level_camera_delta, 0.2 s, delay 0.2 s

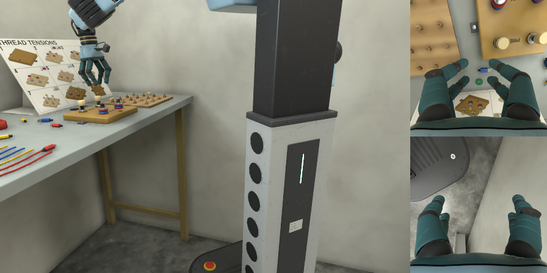R 356 548 1037, -8 98 20, 1 -20 98, 112, tips 19 -66 131, 19 66 131, -19 66 131, -19 -66 131. L -414 128 1076, 10 99 -5, -44 0 -90, 34, tips 18 25 131, 19 -25 131, -19 -25 131, -19 25 131. Base. Camera 1076, 0 31 95, 100 1 0

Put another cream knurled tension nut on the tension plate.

R500500500500500500500t500500500i500500500m500500500r500500500 L502502555500395477501t500500500i500500500m500500500r500499500 B500500500
